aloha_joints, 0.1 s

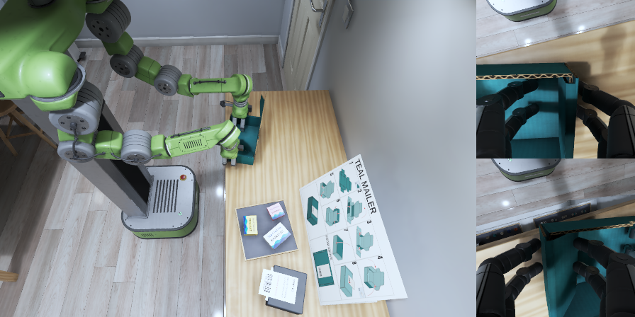R joints -6 -26 82 45 55 -119 -29, 483 -96 887, 5 25 -97, 21 94 26, 41, tips 18 -26 147, 18 31 147, -18 32 147, -18 -27 147. L joints -15 1 52 52 45 -131 -42, 527 89 869, 1 4 -100, 25 97 4, 45, tips 18 30 147, 18 -31 146, -18 -30 146, -18 30 147. Torso joints 735. Base. Camera 495 -696 1867, 1 51 -86, 100 -3 -1
[-0.260, 0.012, 0.900, 0.906, 0.794, -2.292, -0.739, 0.35, 0.018, 0.030, 0.147, 0.018, -0.031, 0.146, -0.018, -0.030, 0.146, -0.018, 0.030, 0.147, -0.099, -0.449, 1.427, 0.787, 0.953, -2.074, -0.512, 0.33, 0.018, -0.026, 0.147, 0.018, 0.031, 0.147, -0.018, 0.032, 0.147, -0.018, -0.027, 0.147, 0.735, 0.000, 0.000, 0.000]

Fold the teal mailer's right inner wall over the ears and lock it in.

[-0.271, 0.014, 0.862, 0.913, 0.742, -2.251, -0.754, 0.42, 0.018, 0.030, 0.147, 0.018, -0.039, 0.149, -0.018, -0.032, 0.147, -0.018, 0.030, 0.147, -0.117, -0.431, 1.412, 0.776, 0.915, -2.070, -0.502, 0.30, 0.018, -0.021, 0.147, 0.018, 0.031, 0.146, -0.018, 0.032, 0.146, -0.018, -0.022, 0.147, 0.734, 0.000, 0.000, 0.000]
